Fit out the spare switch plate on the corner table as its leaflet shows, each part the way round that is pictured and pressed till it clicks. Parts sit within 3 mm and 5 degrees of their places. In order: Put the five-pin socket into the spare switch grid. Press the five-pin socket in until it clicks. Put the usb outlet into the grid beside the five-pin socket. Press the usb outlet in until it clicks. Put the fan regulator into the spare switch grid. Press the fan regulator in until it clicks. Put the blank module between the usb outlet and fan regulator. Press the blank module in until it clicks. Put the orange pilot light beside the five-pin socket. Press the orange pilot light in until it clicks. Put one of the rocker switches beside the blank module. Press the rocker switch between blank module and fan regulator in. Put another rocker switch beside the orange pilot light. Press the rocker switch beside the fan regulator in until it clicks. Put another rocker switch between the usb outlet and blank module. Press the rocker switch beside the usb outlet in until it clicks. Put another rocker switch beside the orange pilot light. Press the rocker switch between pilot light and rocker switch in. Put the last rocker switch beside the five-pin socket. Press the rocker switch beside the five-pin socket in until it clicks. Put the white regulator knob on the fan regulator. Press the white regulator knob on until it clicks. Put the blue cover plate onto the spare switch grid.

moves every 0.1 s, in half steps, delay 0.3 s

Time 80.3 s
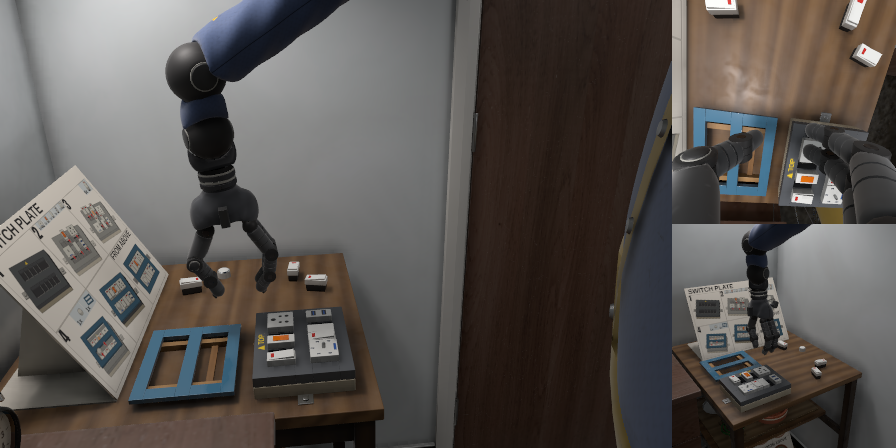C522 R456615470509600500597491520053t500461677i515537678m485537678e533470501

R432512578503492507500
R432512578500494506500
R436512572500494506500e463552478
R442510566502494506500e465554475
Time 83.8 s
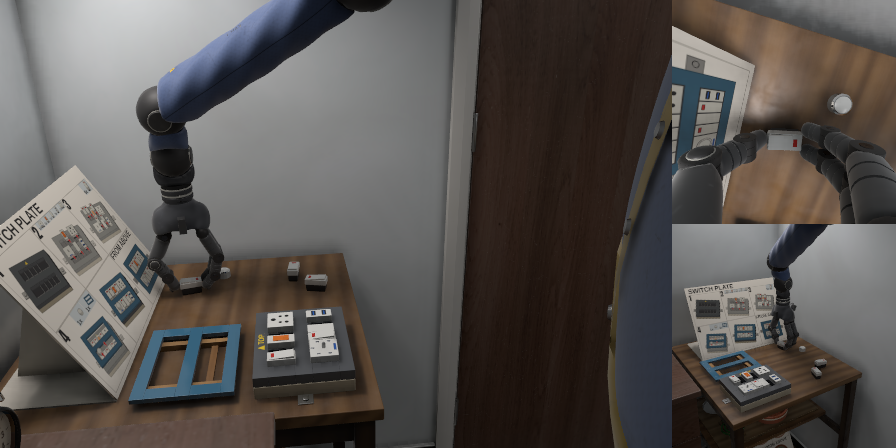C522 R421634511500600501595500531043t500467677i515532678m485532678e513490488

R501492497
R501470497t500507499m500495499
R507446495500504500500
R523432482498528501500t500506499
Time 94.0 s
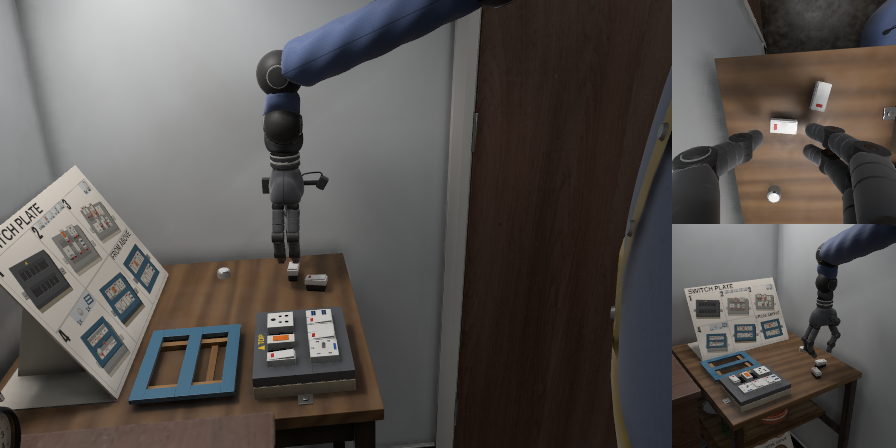C522 R473623525499600500498500400053t500461677i515537678m485537678e571491514

R501518497
hold
R501498497
hold
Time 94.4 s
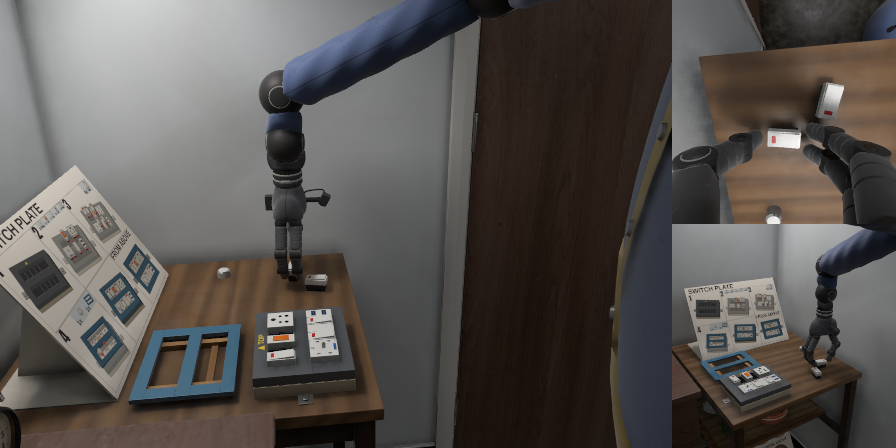C522 R474633525500600500496500400053t500461677i515537678m485537678e569495513

hold
R500496496t500505500i500495500m500495500
R502498495499498498500
Rt500505500i500495500m500495500
R501496497i500499500m500499500
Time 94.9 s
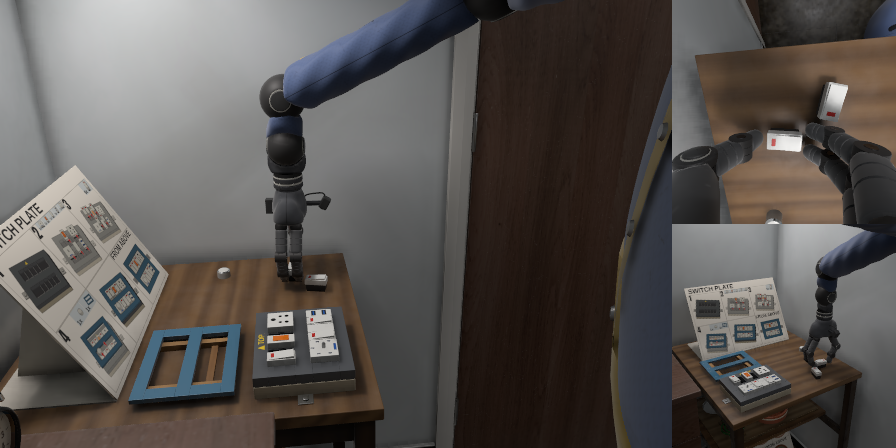C522 R474634525500600501496501400053t500461677i515537678m485537678e569496513

Rt500505498i500496499m500496499
Rt500508498i500494499m500494499
hold
R501492497
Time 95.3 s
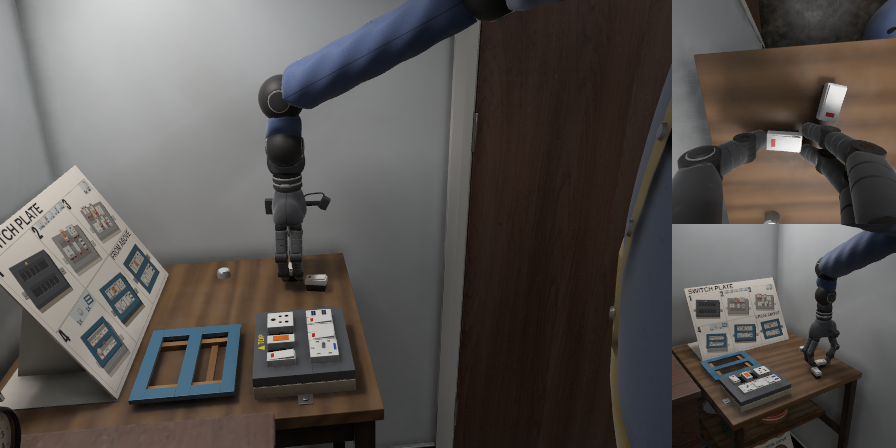C522 R474634525501600500497500400043t500467677i515532678m485532678e568496513

R501472497m500494499
R500450494501498502500
R501436470501484502500e513470506
R502436439500466500500e504466505
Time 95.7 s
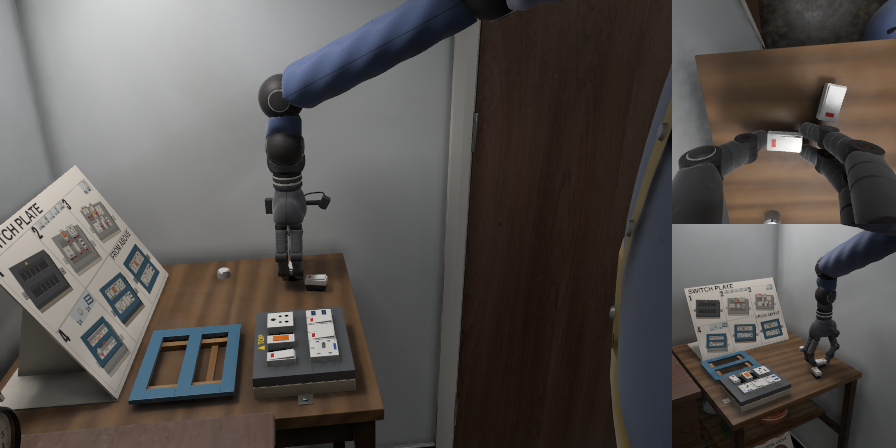C522 R474634525501600500497500400039t500469676i515530678m485531678e568496513

R503448413499452498500
R503466402499446498500
R503480398499442498500
R502484396499440498500
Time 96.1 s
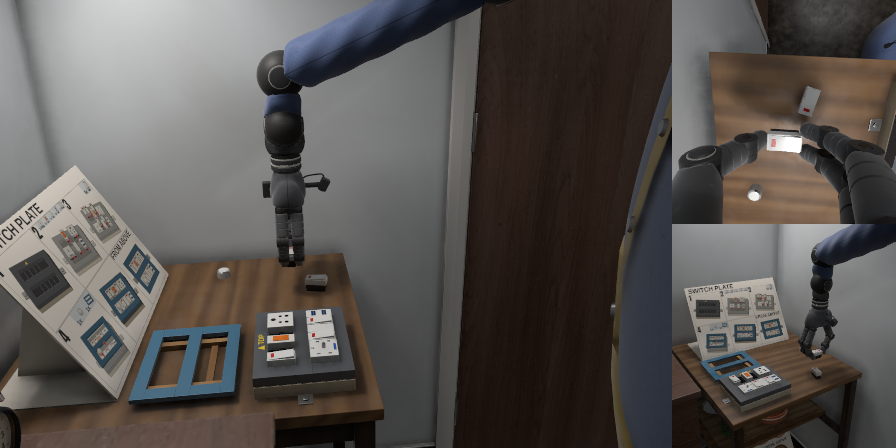C522 R474623519499600501509501400039t500469676i515530678m485531678e572489514

R504488393499440498500t500505499m500495499e477492496
R503488392497438499500e477490496
R504490395497440499500e474494495
R504490395497440499500i500497499e472498494
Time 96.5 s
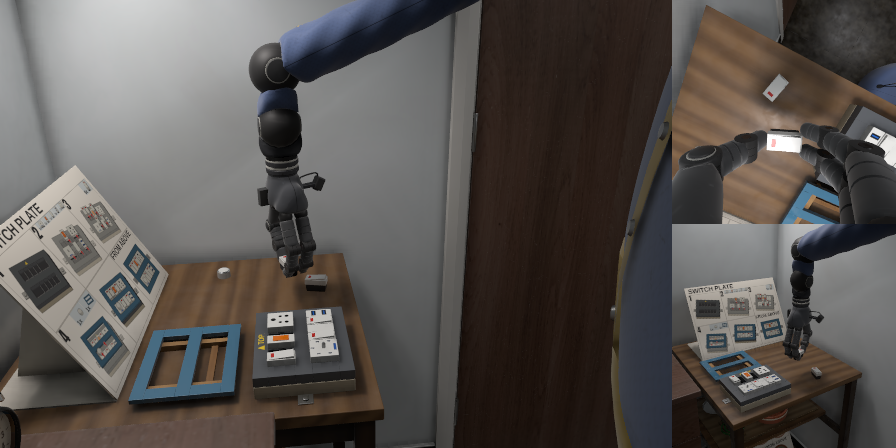C522 R475618496500600501553501415039t500469676i515530678m485531678e571487514

R504490393497440499500e462496491
R504492393499440498500
R502496394500440500500
R502500394498440501500
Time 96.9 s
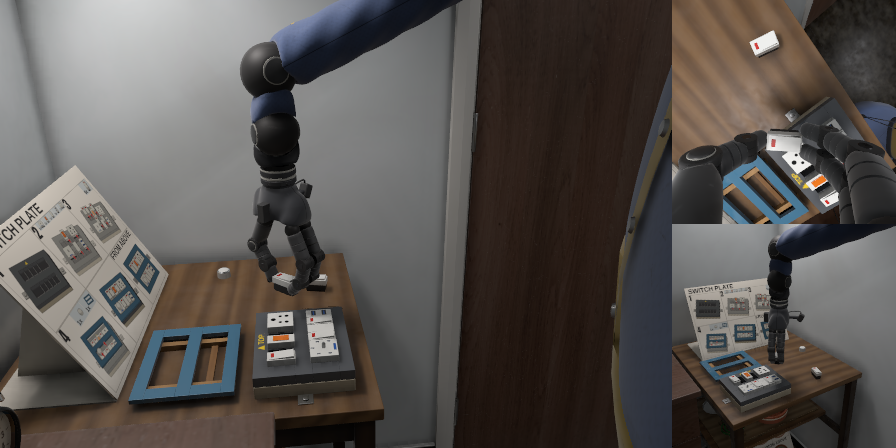C522 R475616474500600500585500447040t500468676i515530678m485531678e566485513

R505508402497444499500
R503514415497452499500
R503516437500464500500e463508487
R501512459500478500500t500506499i500496499m500494499
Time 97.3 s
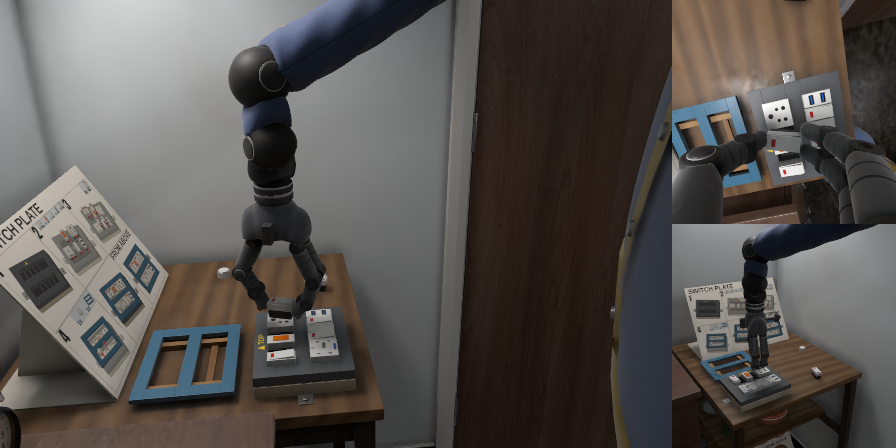C522 R476616455499600500598501482040t500468676i515530678m485531678e556485510

R502506478500488500500
hold
R501498497498500501500
Rt500504499i500497500m500496499
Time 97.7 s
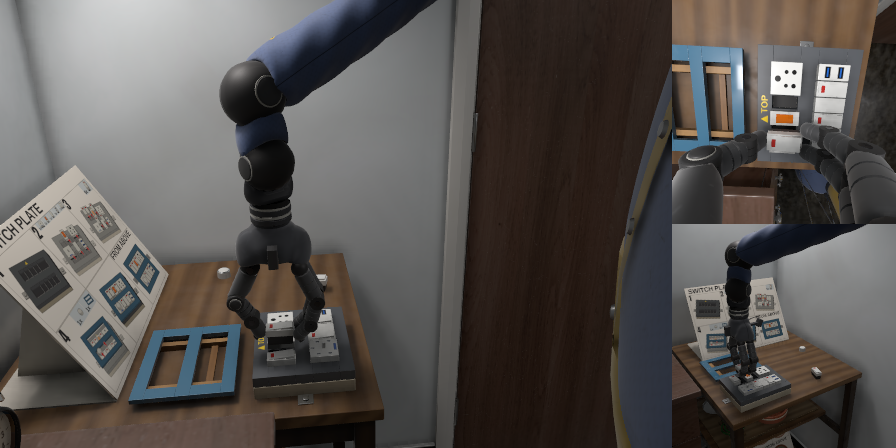C522 R476619441500600500599500510039t500468676i515530678m485531678e547486507

Rt500503499i500498500m500497499
R499502498t500502499i500499500m500498499
R500508500
R500514500499498498500t500504499m500497499
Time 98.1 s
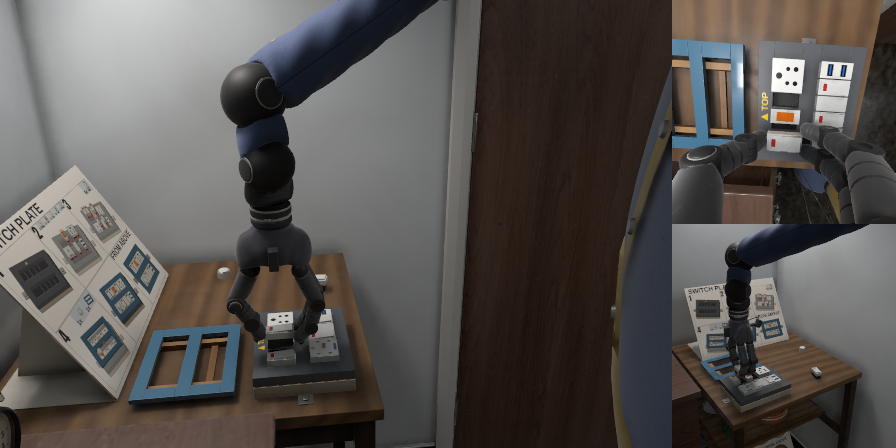C522 R476620441500600499599500511040t500468677i515530678m485531678e547487507

R502516499t500506499i500496499m500495499
R501514497t500507499m500494499
R501512497i500495499
R501510497
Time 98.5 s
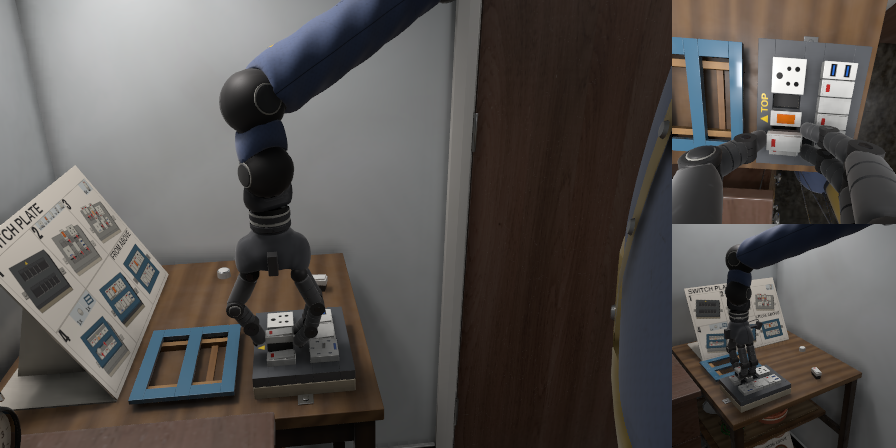C522 R476622441500600499599500512040t500468676i515530678m485531678e546488507

R501508497t500505499i500496499m500495499
Rt500503499i500498499m500497499
Ri500499500
R501502497501500502500t500502499
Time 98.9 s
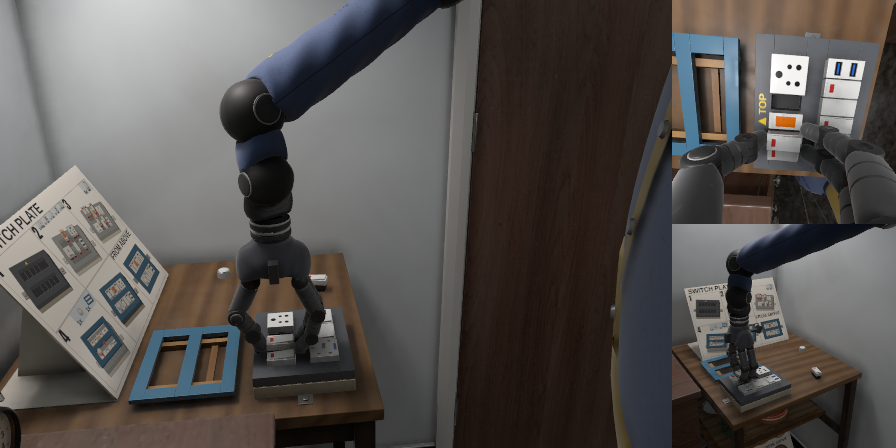C522 R476625441501600498599499512039t500469677i515530678m485531678e546490506

Rt500504499i500497500m500496499
Rt500507498i500495499m500494499
Rt500505499i500496499m500496499
R499500498t500501500i500499500m500499500
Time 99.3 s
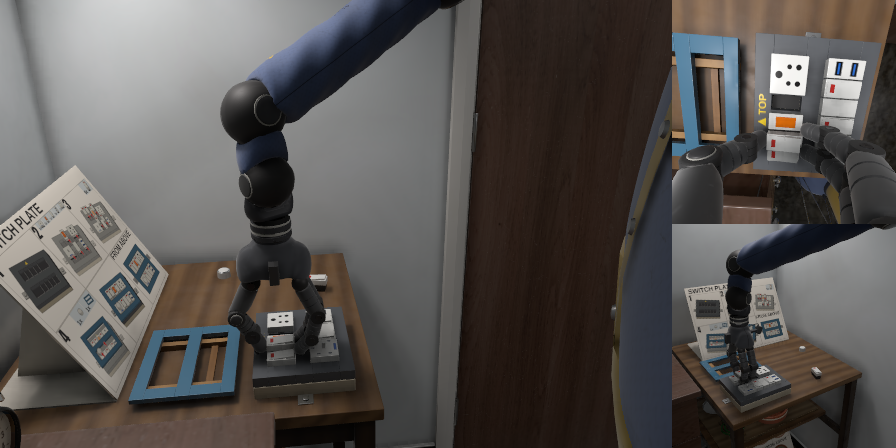C522 R476626441500600499599500512040t500468676i515530678m485531678e546490506

Rt500499500i500501500m500501500
Rt500497500i500502500m500502500
Rt500497500i500503500m500503500
R501498497i500502500m500502500
R501496497
R501488497
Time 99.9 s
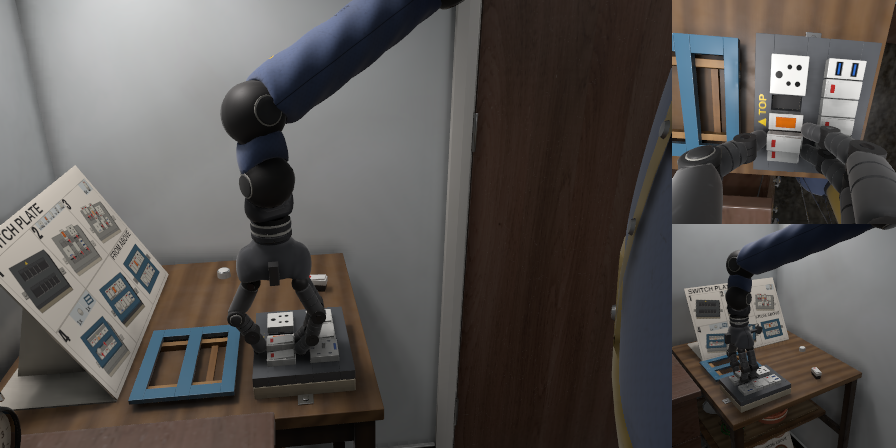C522 R476626441500600499599500512043t500467676i515532677m485532678e546490506

R501480497t500499500
R503472497i500501500
R506466498500500496500
R519468499502502489500
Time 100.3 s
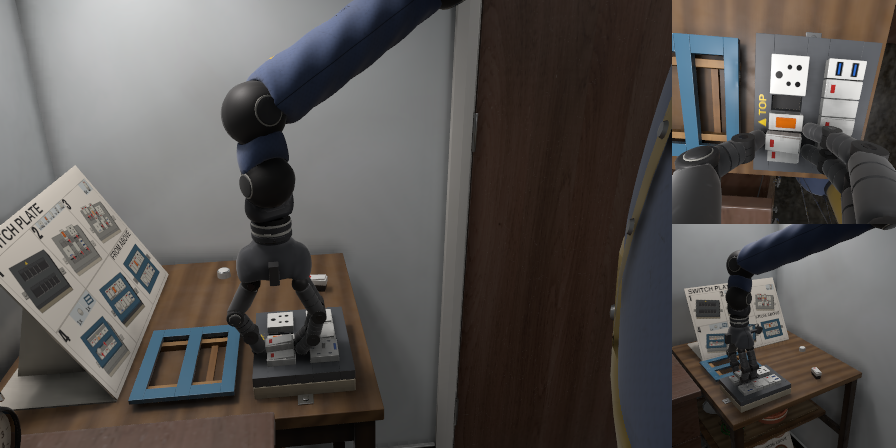C522 R476626441500600499599500512046t500465676i515533678m485534678e546490507

R530476499504502483500
R537486501505502479500e475488490
R535492501504500481500e477490492
R522502500502500489500e482498492
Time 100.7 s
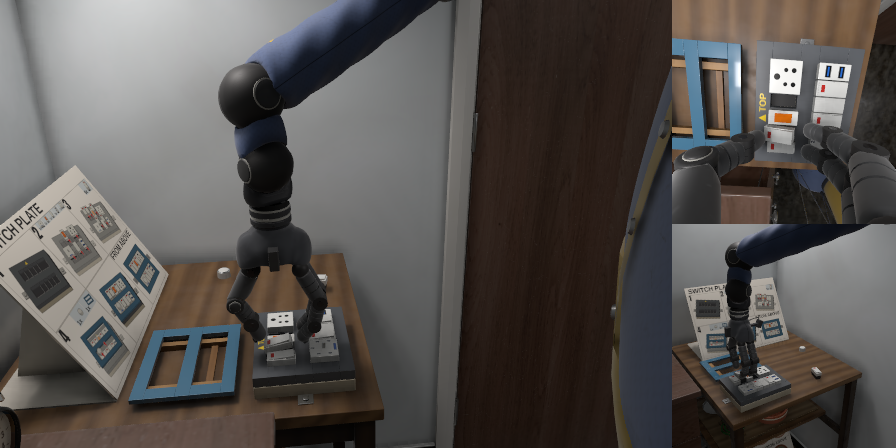C522 R477619441503600499599497511048t500464676i515534678m485534678e546487507

R510510498
R503514497501500497500
R503522497
R501524497
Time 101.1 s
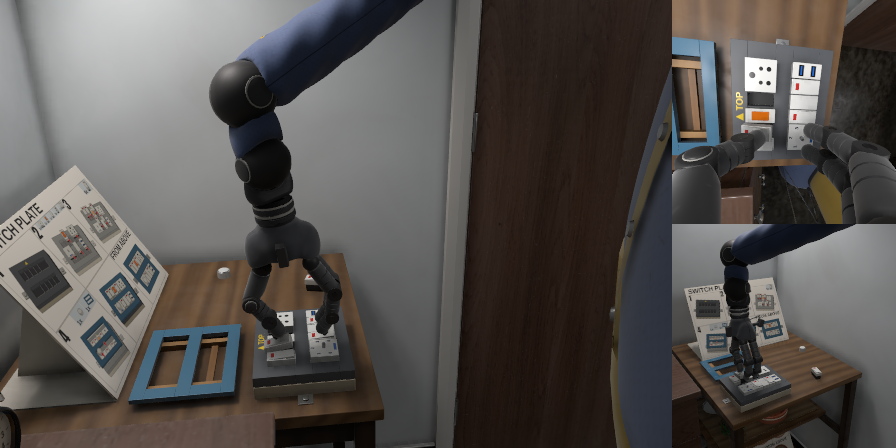C522 R484618442514599501598486511048t500464676i515534678m485534678e542485505

R503522497t500498501
R506524498
R506524498t500495502
R504518499t500492503
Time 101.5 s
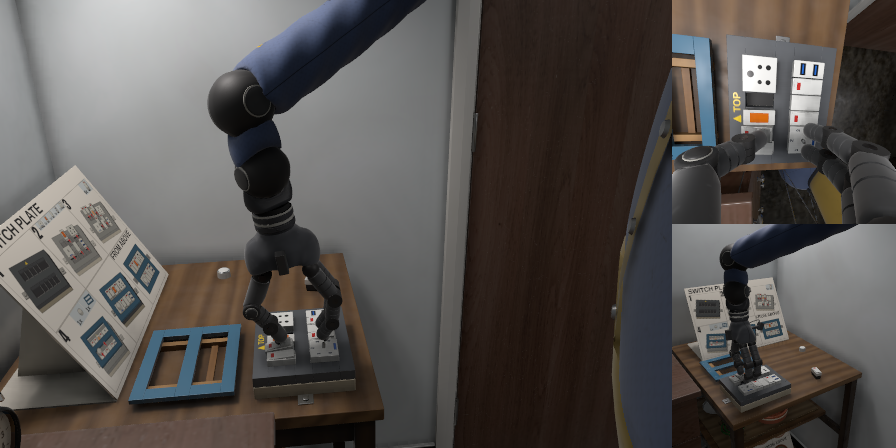C522 R484621442514599501598486511045t500467675i515534678m485534678e541486505

Rt500491504
R506518498t500489504
Rt500488505m500500501
R506514498t500484505i500503501m500502501
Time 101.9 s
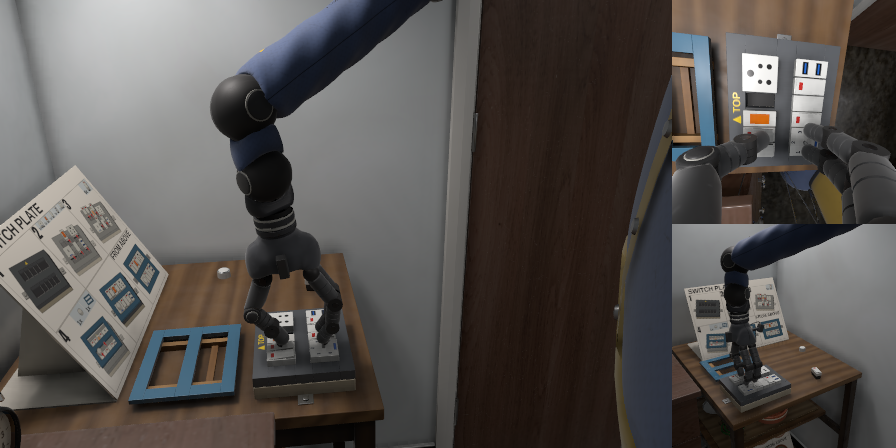C522 R484622442513599501599486511042t500470674i515534678m485535678e542488505

R506492498t500482505m500503501
R506468504t500480504
R502450532501504497500t500484502i500501500m500501500
R503442563501508502500t500503499
R507464590500510504500t500509498e575474529
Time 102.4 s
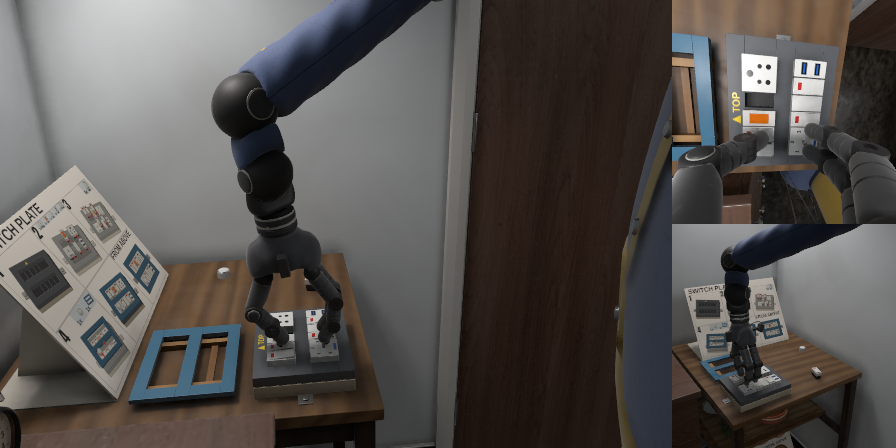C522 R484622442514599501599486511049t500464677i515536678m485536679e542487505

R505488607500510506500t500510498e577484526
R504508610500510506500e568498521
R502516611503512507500e572504519
R503520608503512507500
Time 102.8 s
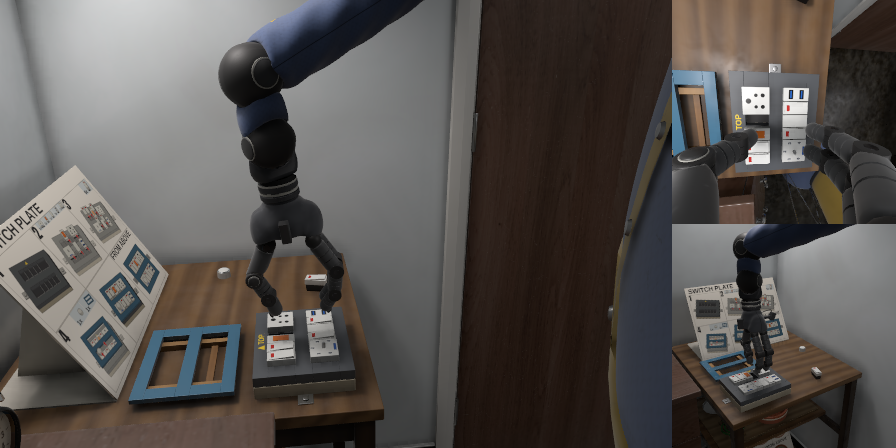C522 R485613454512599501599488506059t500456678i515537678m485537679e553481509

R504518610501512508500
R503518608501512508500
R505520607501512508500e546510508
R504520597501510508500e536508505
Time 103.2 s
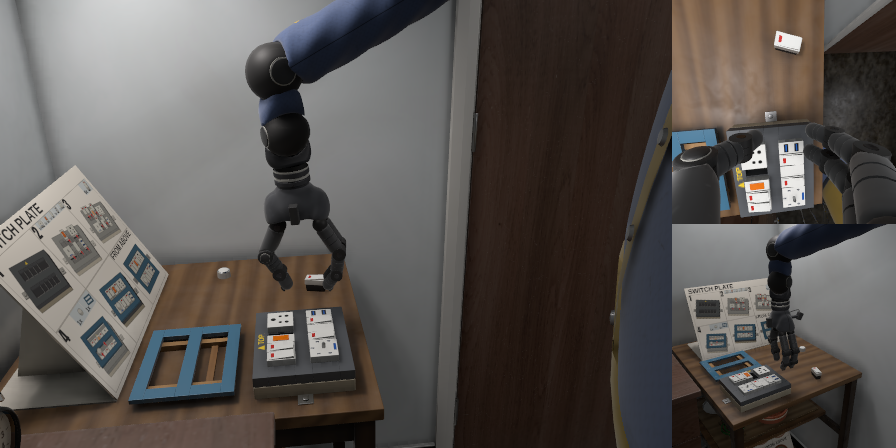C522 R485616478508600500600492498054t500461677i515537678m485537679e567481513

R504516587503508507500e529504504
R504512565502506506500
R501506542502504506500
R501502519
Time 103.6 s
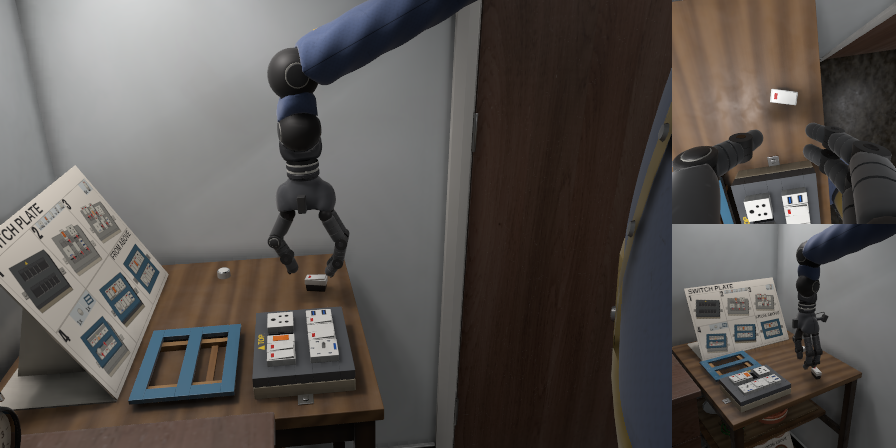C522 R486621500503600499599497490054t500461677i515537678m485537679e577483515

R500498506501502502500
hold
hold
R504516494502502499500
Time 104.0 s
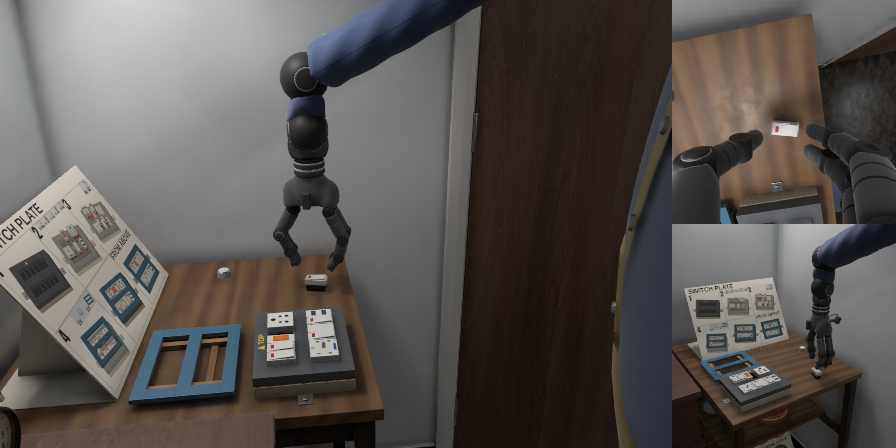C522 R486623511500600499599500487054t500461677i515537678m485537679e580483516

R506536493504504499500
R507544495
R503538497
R501526497
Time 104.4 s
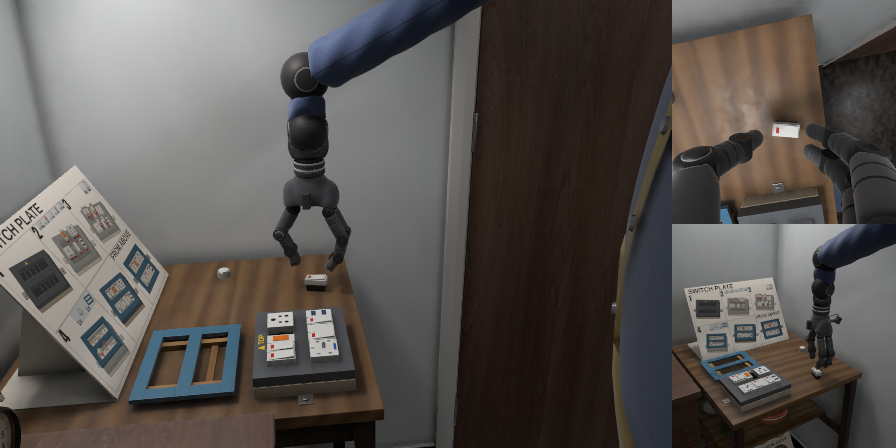C522 R486624511500600500599500485054t500461677i515537678m485537679e580484515

R501516497
hold
R501500497
hold
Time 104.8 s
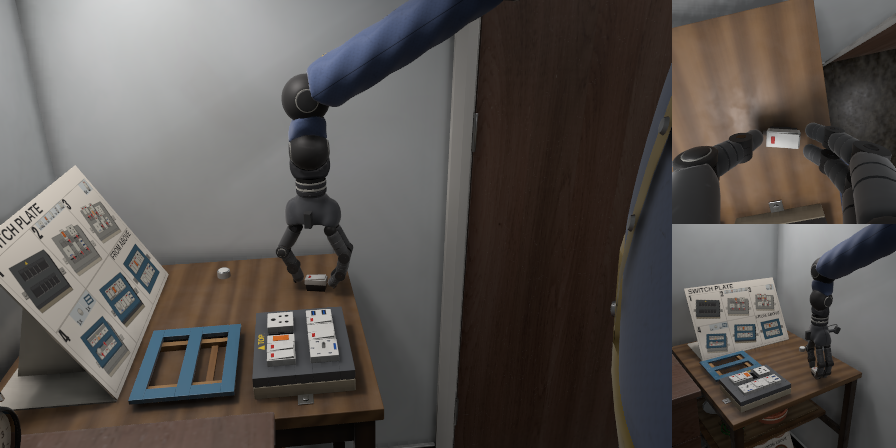C522 R487633511501600501599499484054t500461677i515537678m485537679e577488515

hold
Rt500505500i500495500m500495500
R499496498499500503500t500506500m500494500
Rt500506500i500494500m500494500
Rt500503499i500498499m500497499
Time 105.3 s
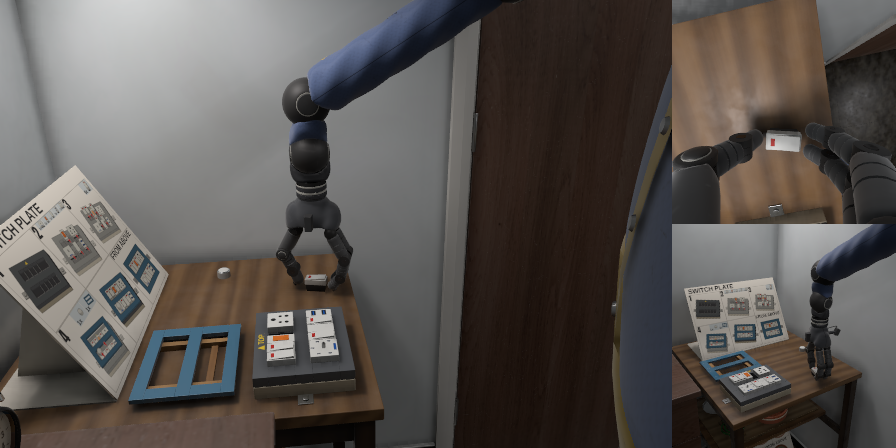C522 R487634511500600501599500484054t500461677i515537678m485537679e577489515

Rt500506498i500495499m500495499
Rt500507498i500495499m500494499
Rt500507498
R500492496i500496499m500494498
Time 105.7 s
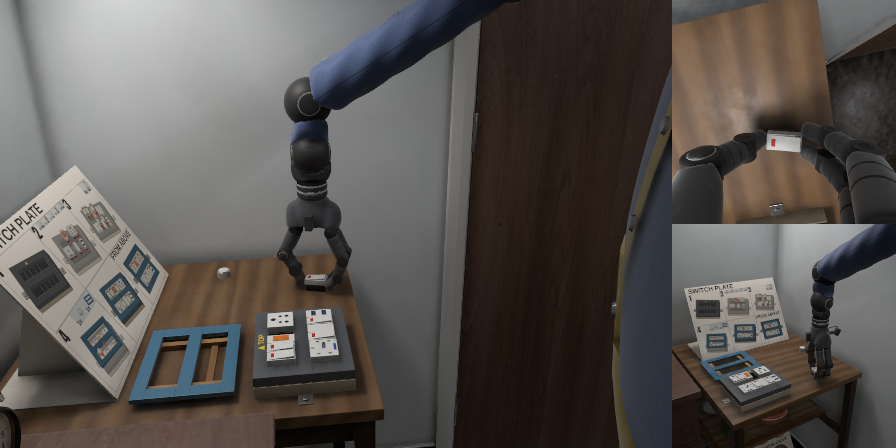C522 R487634511499600500599501484042t500467677i515532678m485532679e578489515

R502472495
R500448489502500499500
R495432459502496499500t500506499e496474501
R486432426499490498500i500496499m500494499e485474499
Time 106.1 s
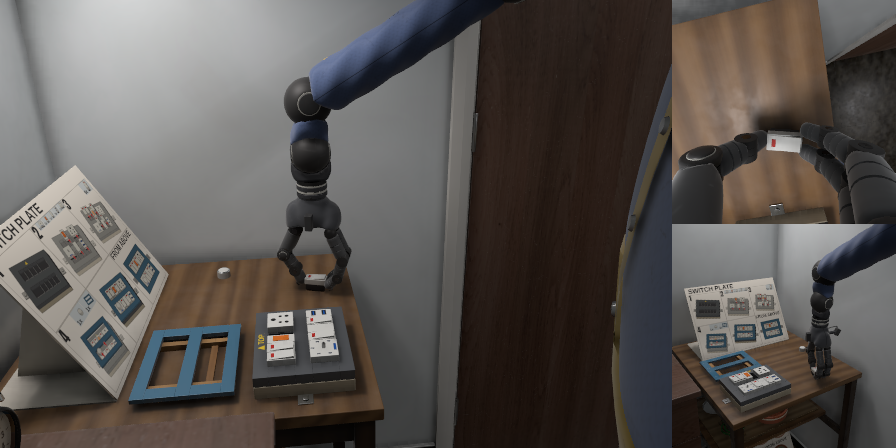C522 R487634511499600500599501484039t500469676i515530678m485531678e578489515

R481448400499486498500t500507499e473480498
R476464389499486498500e459492494
R477478387499486498500e457498493
R477482385498486501500t500505498i500497499m500496499e451500491
